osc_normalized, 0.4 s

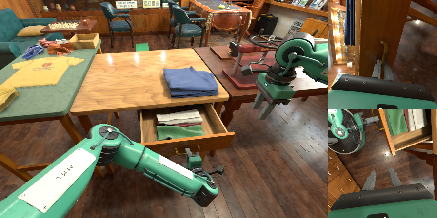R 464 -391 959, -1 0 -100, 98 -17 -1, 40. L 501 -177 688, 94 0 -33, -33 0 -94, 10. Base. Head -8 42. Camera 136 -14 1311, 73 -10 -67, -14 -99 0

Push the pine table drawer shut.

[0.000, 0.000, 0.000, 0.000, 0.000, 0.000, 0.26, 0.301, 0.000, 0.000, 0.000, 0.000, 0.000, 0.99, 0.000, 0.000, 0.000, 0.000, 0.000]
